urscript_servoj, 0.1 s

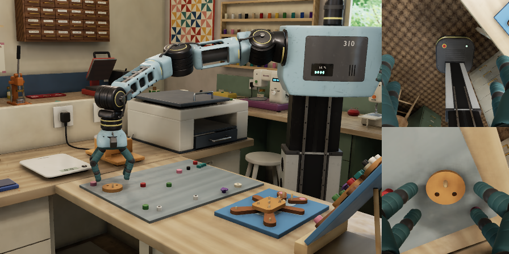R joints 43 80 -62 53 -85 72 -136, 364 -674 54, -1 0 -100, 27 -96 0, 62, tips 19 -39 131, 19 40 131, -19 40 131, -19 -39 131. L joints 110 39 -83 110 -69 103 -16, 396 112 349, 0 0 -100, 0 -100 0, 112, tips 19 66 131, 19 -66 131, -19 -66 131, -19 66 131. Torso joints 803. Base. Camera 1587 -415 455, -98 -3 -21, -3 100 2
servoj([0.7570, 1.4009, -1.0755, 0.9196, -1.4848, 1.2534, -2.3720]) # right
rq_move(112) # right
set_thumb([0.019, -0.039, 0.131]) # right
set_index([0.019, 0.040, 0.131]) # right
set_middle([-0.019, 0.040, 0.131]) # right
set_ring([-0.019, -0.039, 0.131]) # right
servoj([1.9160, 0.6884, -1.4473, 1.9131, -1.1967, 1.7938, -0.2854]) # left
rq_move(0) # left
set_thumb([0.019, 0.066, 0.131]) # left
set_index([0.019, -0.066, 0.131]) # left
set_middle([-0.019, -0.066, 0.131]) # left
set_ring([-0.019, 0.066, 0.131]) # left
set_torso([0.803])
set_base([0.000, 0.000, 0.0000])

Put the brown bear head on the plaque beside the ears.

servoj([0.7479, 1.3802, -1.0790, 0.8946, -1.4820, 1.2340, -2.3862]) # right
rq_move(124) # right
set_thumb([0.019, -0.035, 0.131]) # right
set_index([0.019, 0.035, 0.131]) # right
set_middle([-0.019, 0.035, 0.131]) # right
set_ring([-0.019, -0.035, 0.131]) # right
set_base([0.000, 0.000, 0.0001])
